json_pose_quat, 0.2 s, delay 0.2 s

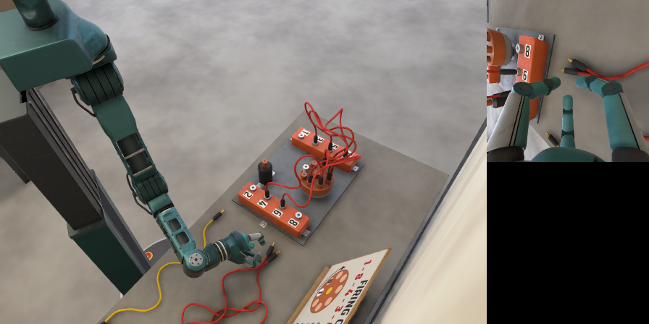R 336 -318 74, 63 9 -77, -76 -11 -64, 30, tips 0 -23 153, 21 12 153, -21 12 153. Base. Camera 149 -841 1180, 20 61 -77, 91 -40 -8
{"arm": {"position": [0.336, -0.318, 0.074], "rotation": [0.258, -0.711, 0.616, -0.221], "gripper": 0.030, "thumb": [0.000, -0.023, 0.153], "index": [0.021, 0.012, 0.153], "middle": [-0.021, 0.012, 0.153]}, "base": [0.000, 0.000, 0.000]}

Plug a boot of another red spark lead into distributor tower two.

{"arm": {"position": [0.345, -0.316, 0.068], "rotation": [0.256, -0.711, 0.616, -0.221], "gripper": 0.027, "thumb": [0.000, -0.021, 0.152], "index": [0.019, 0.011, 0.152], "middle": [-0.019, 0.011, 0.152]}}
